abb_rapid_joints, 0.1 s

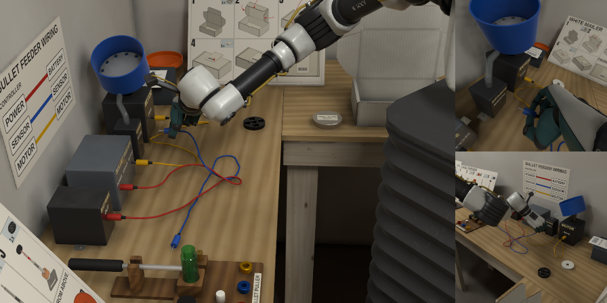R joints -21 56 91 15 -82 145, 267 -661 71, 28 -20 -94, -60 -80 -1, 2, tips 18 34 106, 19 57 108, 7 45 63, -10 43 56, -22 42 51. Torso joints 426. Base. Camera 883 451 809, -49 -69 -53, -80 59 -4
MoveAbsJ [-21.1,56.5,90.9,15.5,-82.4,145.0], vmax, fine, tool0;
g_MoveTo 2.1;
Set_thumb [18.3,34.0,105.8];
Set_index [19.1,57.2,107.9];
Set_middle [6.8,45.1,62.9];
Set_ring [-10.0,43.1,55.8];
Set_little [-21.8,41.8,50.8];
Set_torso [426.1];
Set_base [0.0,0.0,0.0];

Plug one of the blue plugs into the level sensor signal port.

MoveAbsJ [-10.8,47.8,80.6,8.0,-83.0,139.4], vmax, fine, tool0;
g_MoveTo 0.0;
Set_thumb [18.4,42.9,101.0];
Set_index [20.4,48.0,102.5];
Set_middle [6.8,45.2,63.0];
Set_ring [-10.4,42.7,55.8];
Set_little [-21.3,41.5,51.0];
